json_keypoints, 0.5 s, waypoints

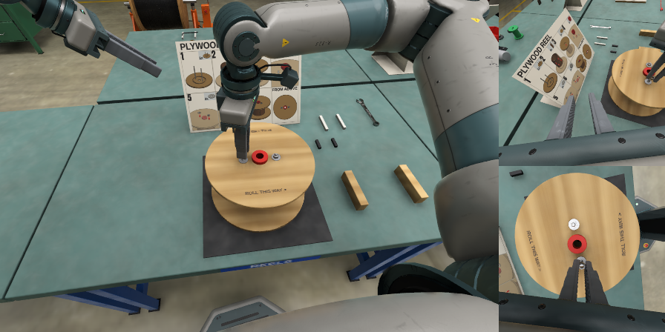R 480 -98 1046, 0 0 -100, -89 46 0, 12. L 689 71 1171, 20 -64 -74, -95 -30 0, 29. Base. Camera 129 -19 1450, 59 -16 -79, -26 -97 0
{"right": {"points": [479.9, -98.4, 1166.3, 494.5, -105.7, 1046.4, 466.0, -90.8, 1046.3]}, "left": {"points": [664.6, 148.3, 1259.7, 665.6, 64.1, 1170.8, 712.2, 78.8, 1170.8]}, "base": [0.0, 0.0, 0.000]}

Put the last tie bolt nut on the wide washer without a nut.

{"right": {"points": [484.1, -99.1, 1156.5, 492.3, -103.3, 1036.5, 474.5, -94.2, 1036.6]}, "left": {"points": [664.6, 148.3, 1259.8, 665.6, 64.2, 1170.9, 712.1, 78.8, 1170.9]}, "base": [0.0, -0.1, 0.000]}
